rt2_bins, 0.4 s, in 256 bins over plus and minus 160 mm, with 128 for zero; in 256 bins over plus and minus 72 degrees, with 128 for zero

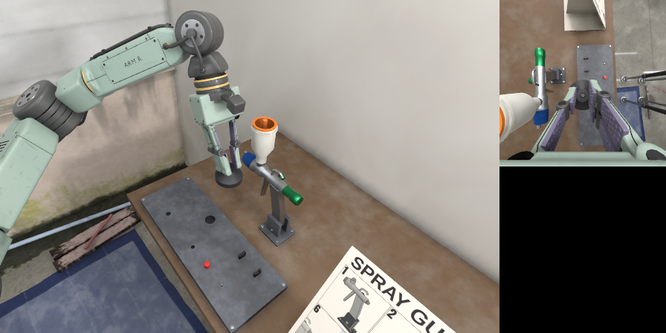R 711 3 1075, 1 -37 -93, -100 -4 1, 20. Base. Camera 479 -380 1466, 45 60 -67, 83 -56 5

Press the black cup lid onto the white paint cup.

0 155 136 200 126 127 161 230 128 128 128
